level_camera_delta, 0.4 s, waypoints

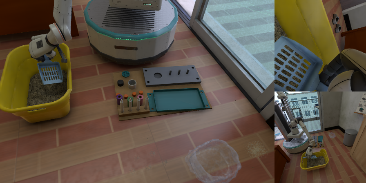R -472 717 799, -12 84 54, -97 2 -24, 2, tips 22 59 174, 31 83 180, 6 82 179, -15 57 153, -31 63 143. Base. Camera 895, 3 78 62, 100 -4 0

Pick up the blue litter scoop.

R500500500500500500499t504517493i499489497m500496498r500502503l500500500 B500500500
